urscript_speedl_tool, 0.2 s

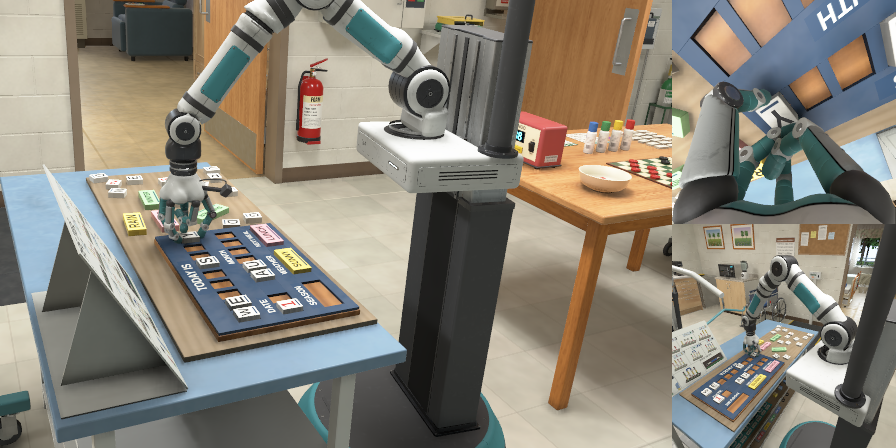R -300 640 1477, 0 100 0, -89 0 -47, 36, tips 0 -38 147, -20 7 93, 12 16 147, -11 16 147, 13 4 122. Base. Camera 684, 3 37 93, 100 -7 0

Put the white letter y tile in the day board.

speedl(in_tool([0.000, 0.000, 0.000, 0.00, 0.00, 0.00]), a=5)
rq_move(190)
set_thumb([0.000, -0.087, 0.012])
set_index([0.000, 0.000, 0.000])
set_middle([0.009, 0.027, 0.003])
set_ring([-0.019, 0.049, 0.013])
set_little([0.000, 0.000, 0.000])
set_base([0.000, 0.000, 0.00])
